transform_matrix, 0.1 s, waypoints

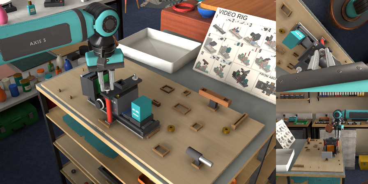R 466 -191 169, 0 0 -100, -68 74 0, 20. Base. Camera -151 -637 665, 73 39 -57, 47 -88 -1
matrix: -0.736 -0.677 -0.004 0.466 -0.677 0.736 0.001 -0.191 0.002 0.004 -1.000 0.169; gripper: 0.020
base: 0.000 0.000 0.000

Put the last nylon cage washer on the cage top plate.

matrix: -0.737 -0.676 0.002 0.466 -0.676 0.737 -0.004 -0.191 0.001 -0.004 -1.000 0.153; gripper: 0.000
